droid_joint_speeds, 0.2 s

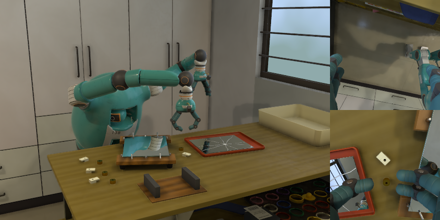R joints 145 20 -110 38 -50 89 -22, 625 39 125, 2 0 -100, -43 -90 -1, 31, tips 0 -24 129, 12 24 130, -12 23 131. L joints 127 137 -70 127 -61 109 -67, 270 450 171, -1 0 -100, 0 -100 0, 126, tips 0 75 145, 12 -74 147, -12 -74 147. Torso joints 340. Base. Camera 1829 -1001 640, -77 59 -26, 61 79 0

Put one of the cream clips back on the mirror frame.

[-0.03, 0.04, 0.03, 0.11, -0.05, -0.07, -0.25, 0.76, 0.000, 0.000, 0.000, 0.000, 0.000, 0.000, 0.000, 0.000, 0.000, 0.00, -0.01, 0.00, 0.00, 0.00, 0.00, 0.00, 0.00, 0.000, 0.000, 0.000, 0.000, 0.000, 0.000, 0.000, 0.000, 0.000, 0.000, 0.000, 0.000, 0.00]
